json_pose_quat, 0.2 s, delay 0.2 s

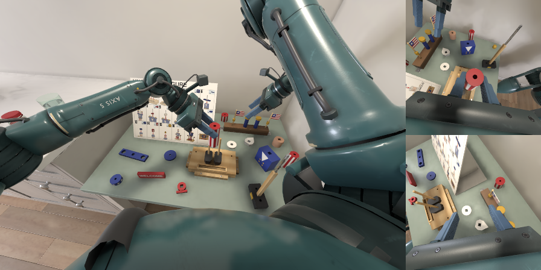R 445 -432 194, 43 36 -83, 65 -76 0, 68. L 370 -205 238, -35 -62 -70, -86 50 0, 33. Base. Head -26 45. Camera 102 -36 532, 63 -31 -71, -44 -90 0
{"right": {"position": [0.445, -0.432, 0.194], "rotation": [0.101, -0.897, -0.330, -0.276], "gripper": 0.068}, "left": {"position": [0.370, -0.205, 0.238], "rotation": [0.332, 0.460, -0.801, 0.193], "gripper": 0.033}, "base": [0.000, 0.000, 0.000], "head": [-0.457, 0.790]}

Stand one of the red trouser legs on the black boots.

{"left": {"position": [0.389, -0.247, 0.231], "rotation": [0.331, 0.458, -0.802, 0.196], "gripper": 0.000}}
